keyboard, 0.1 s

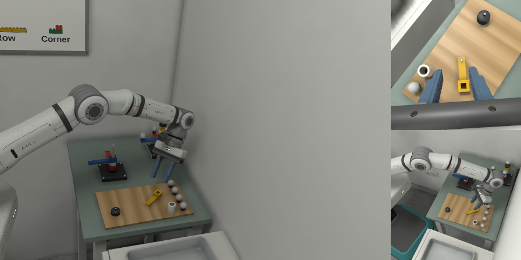R -7 849 1138, -24 86 -44, -88 0 48, 40. Camera 968, 7 49 87, 99 -14 0

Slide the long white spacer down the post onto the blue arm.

> d12 f7 s10 q2
